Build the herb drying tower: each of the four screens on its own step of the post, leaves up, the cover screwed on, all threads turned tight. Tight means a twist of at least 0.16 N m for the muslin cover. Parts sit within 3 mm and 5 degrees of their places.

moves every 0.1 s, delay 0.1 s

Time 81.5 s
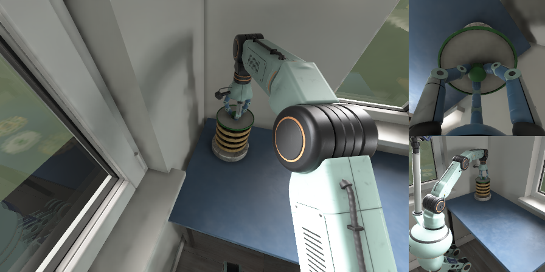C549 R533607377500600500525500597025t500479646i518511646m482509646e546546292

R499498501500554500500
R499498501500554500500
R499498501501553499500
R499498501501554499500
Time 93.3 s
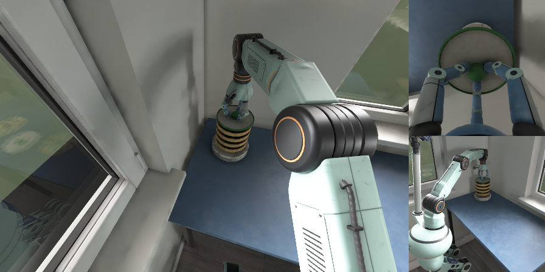C549 R532607378500600500452500588032t500476647i520511647m479513646e546546292

R500500500500509500500t500500499i497499499m501499500
R500500500500518500500t500511495i487493493m511493494
R500500500500534500500t500521490i476487485m523486486
R500500500500548500500t500528485i468483477m531481478
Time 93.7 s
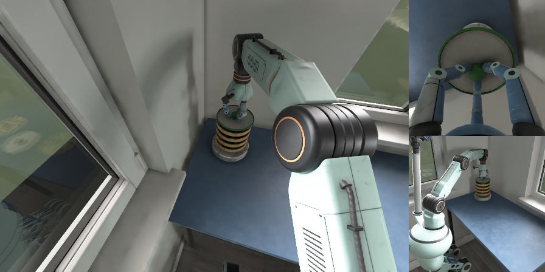C549 R532607377500600500489500599027t500479646i519509646m481512646e546546292

R500499500500553500500t500526486
R500498501501555500500
R500498501501555500500i468484478m529481480
R500498500501553500500
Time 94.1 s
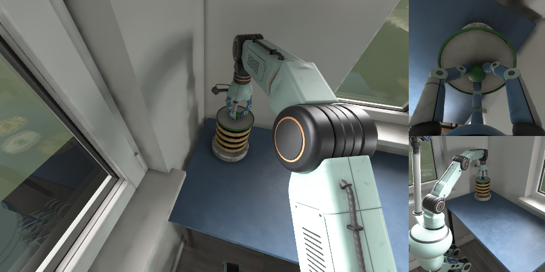C549 R532607378500600500566500575026t500479646i518509646m481512645e546546292

R500498500500544500500
R500498500500533500500
R500498500500528500500t500522488i470486480m526482482
R500498500501527500500t500518492i474489485m522484487
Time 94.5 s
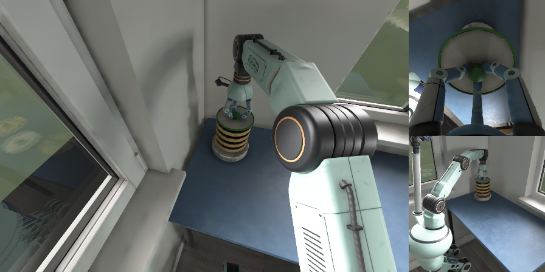C549 R532607378500600499592500539026t500480646i519509646m482513645e546547292

R500498500501528499500t500521490i471488482m524482484
R500498500500527499500t500523488i468487479m526479481
R500499501500528500500t500524487i465487477m526477480
R500499500500527500500i465489477m525475479
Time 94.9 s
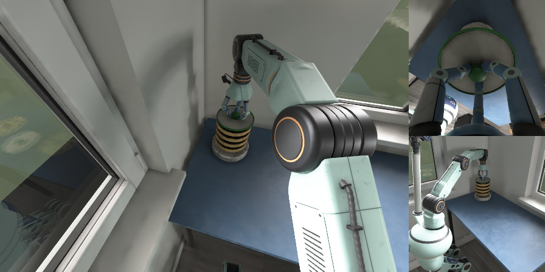C549 R533607378500600500600500498025t500480646i519505646m484516645e546547292

R500498499501520500500i466492479m525474479
R500497499501513500500t500524487i465495479m522472480
R500497499500510500500i465496479m521470480
R500497498500510500500i465498480m521469480
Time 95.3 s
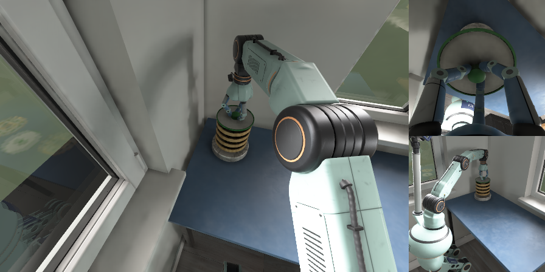C549 R533608378500600500597500475025t500480646i518503645m486517645e546547292

R499497498500510500500i465499480m520468480
R499497498500509500500
R499497498500509500500t501524487i464500480m519466480
R500499499500499500500
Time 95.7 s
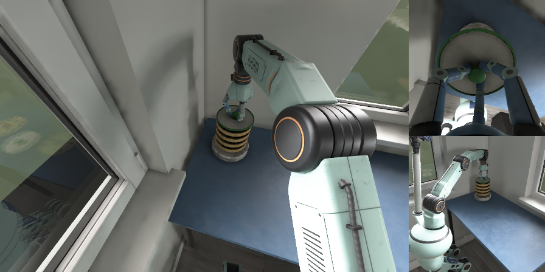C549 R533608378500600500593500463024t500481646i518503645m486517645e546547292

Rt501523487i464502480m518464479
Rt501523487i464503480m519464478
hold
Rt501524486i464504480m519464477
R500500499500500500500t501524486i464505480m519463477
Rt501524486i464506480
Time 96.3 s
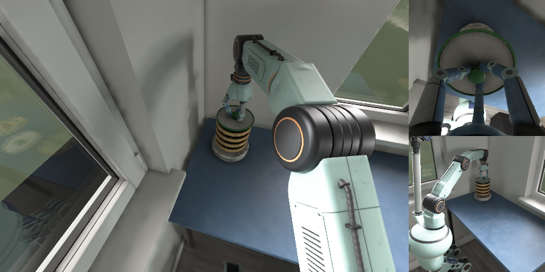C549 R533608378500600500595500467024t500481645i517503645m484516645e546547292

Rt501523487i464506481
hold
Rt501520489i468501482m522469479
Rt500509496i486501495m509485494
R500499498t500499500i501500500m500501500
Rt500497500i502502500m498501500
Rt500496500i503503500m496502500
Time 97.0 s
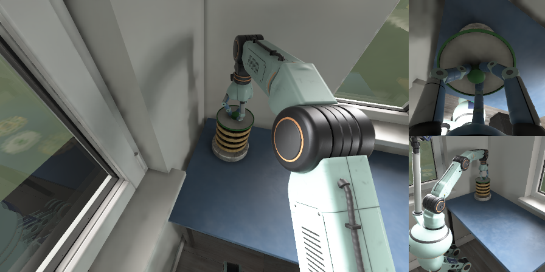C549 R533607378500600500595500468029t500478646i520504646m482518646e546547292

R499500499500501500500t500490500i510510500m489503500
Rt500489500i511511500m488501500
R500500500t500493501i508510501m493499501
Ri502505501m498498501
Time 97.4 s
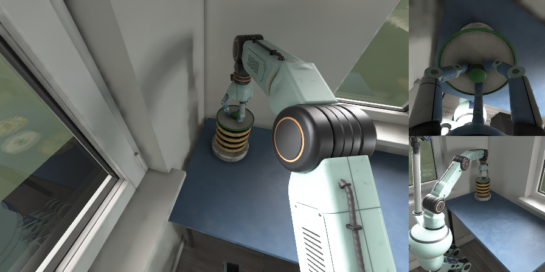C549 R532607378500600500594500467049t500468646i529513646m472519646e546547292

hold
R500499500m500499500
R500492500m500499500
R500484499
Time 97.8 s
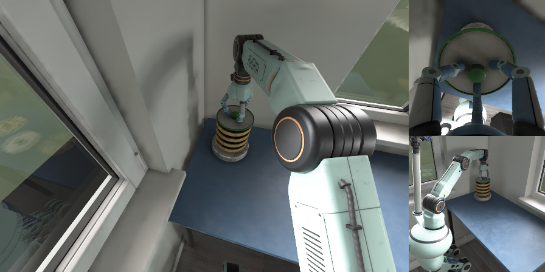C549 R533607378500600500594500467050t500467647i529516647m472517647e546547292

R501475493
R502468486
R503471474
R505479465
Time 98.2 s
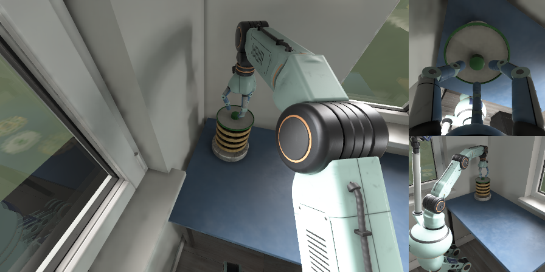C549 R534594372500600500594500467050t500467647i529516647m472517647e547539286

R505486467
R504490475
R501496486
R500499495
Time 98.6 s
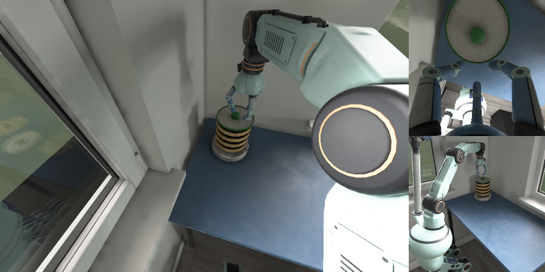C549 R535590361500600500594500467050t500467647i529516647m472517647e550527275

hold
hold
hold
hold
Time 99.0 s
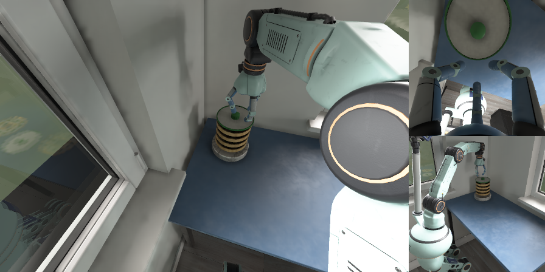C549 R535590361500600500594500467050t500467647i529516647m472517647e550528275

hold
hold
hold
hold
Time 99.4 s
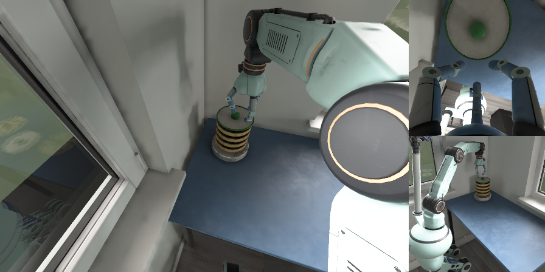C549 R535590361500600500594500467050t500467647i529516647m472517647e550528275

hold
hold
hold
hold
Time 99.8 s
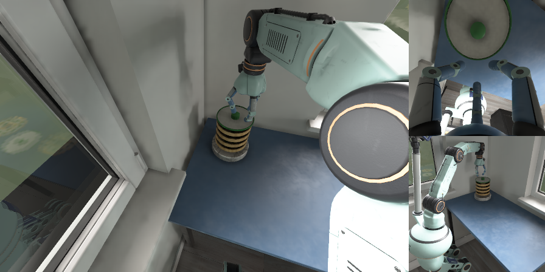C549 R535590361500600500594500467050t500467647i529516647m472517647e550528275

done
